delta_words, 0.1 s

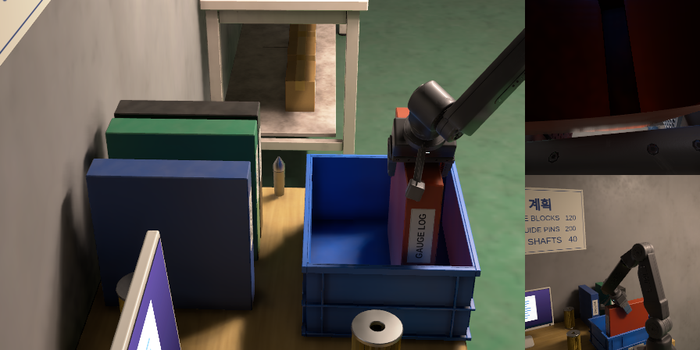R 243 755 1249, 3 86 51, -100 0 6, 76. Camera 1004, -1 53 85, 100 2 0

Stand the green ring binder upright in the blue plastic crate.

R right 1 up 4 tipaway 0
